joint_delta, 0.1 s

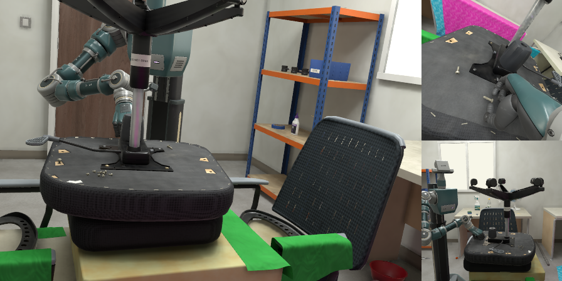R joints 42 20 -77 120 22 -75 61, 365 149 815, -11 19 -98, 85 53 1, 10, tips 18 29 106, 18 64 107, 7 44 75, -10 40 66, -22 39 60. Torso joints 672. Camera 1526 888 1144, -91 -37 -21, -40 91 11

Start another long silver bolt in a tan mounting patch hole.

R497502499499497504500499t500500500i500500500m500500500r500500499l500500500
